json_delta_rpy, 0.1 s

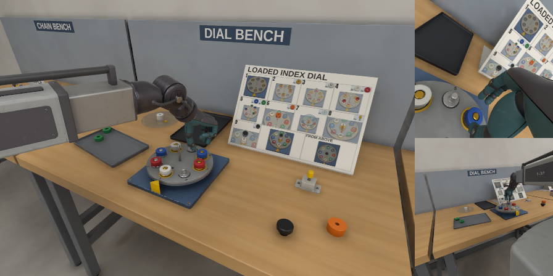R 702 -221 93, 0 0 -100, 98 -22 0, 41, tips 15 20 122, 24 75 123, 6 76 123, -9 31 78, -18 33 70. Base. Camera 138 -590 494, 74 45 -50, 50 -86 -3

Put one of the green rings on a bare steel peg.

{"arm": {"position": {"x": 2.6, "y": 18.5, "z": 5.4}}}
